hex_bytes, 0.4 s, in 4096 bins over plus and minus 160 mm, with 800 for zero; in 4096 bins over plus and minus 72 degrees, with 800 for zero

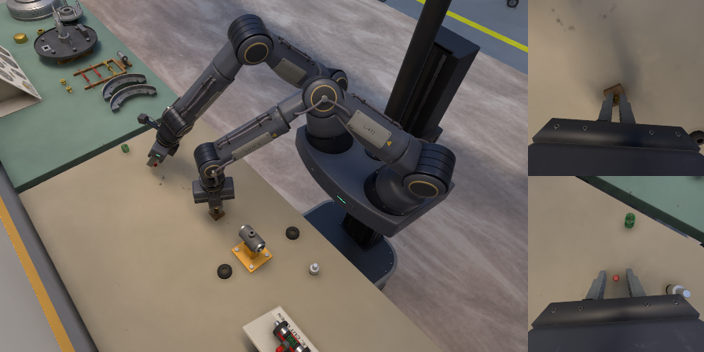R -341 910 783, -52 85 10, 19 0 98, 36. L -120 916 592, 0 100 0, 99 0 17, 11. Base. Camera 946, 2 79 62, 100 -2 0

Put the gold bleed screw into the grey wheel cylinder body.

800800800800800800AC37A983662A7FA7FF705EF5800800800
